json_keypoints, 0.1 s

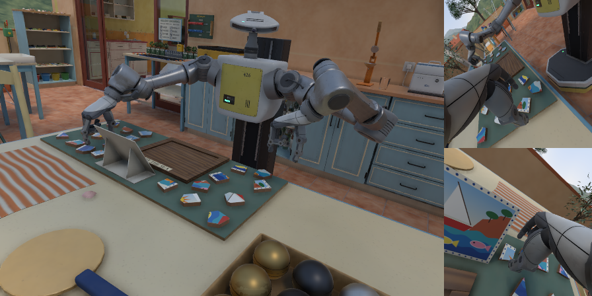R 741 -163 73, 1 0 -100, 98 -20 1, 37, tips 13 14 134, 16 87 135, 7 47 80, -11 43 71. L 504 409 134, -1 -2 -100, 8 100 -2, 45, tips 12 -9 134, 16 -93 135, 6 -47 80, -11 -43 72. Base. Camera 1250 689 444, -77 -52 -37, -58 81 8
{"right": {"points": [739.2, -162.5, 193.4, 713.1, -157.0, 73.1, 768.5, -168.1, 73.8], "thumb": [12.6, 14.3, 134.0], "index": [16.4, 87.4, 135.1], "middle": [6.7, 46.8, 79.8], "ring": [-10.6, 43.5, 71.2]}, "left": {"points": [504.6, 410.5, 253.8, 506.2, 440.9, 133.3, 501.2, 376.2, 134.4], "thumb": [11.7, -8.7, 134.0], "index": [16.3, -92.5, 135.4], "middle": [6.4, -46.9, 80.1], "ring": [-10.8, -43.4, 71.7]}, "base": [0.0, 0.0, 0.000]}

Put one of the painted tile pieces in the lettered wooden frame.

{"right": {"points": [739.3, -160.3, 178.0, 713.3, -155.1, 57.4, 769.6, -167.6, 58.6], "thumb": [12.8, 13.4, 134.0], "index": [16.4, 88.5, 135.4], "middle": [6.4, 46.7, 80.1], "ring": [-10.6, 43.5, 71.9]}, "left": {"points": [521.9, 387.8, 224.3, 531.6, 416.1, 103.7, 509.6, 355.1, 105.0], "thumb": [11.2, -8.1, 134.0], "index": [16.5, -92.3, 135.4], "middle": [6.4, -46.9, 79.5], "ring": [-10.8, -43.7, 71.6]}, "base": [0.1, -0.1, 0.000]}
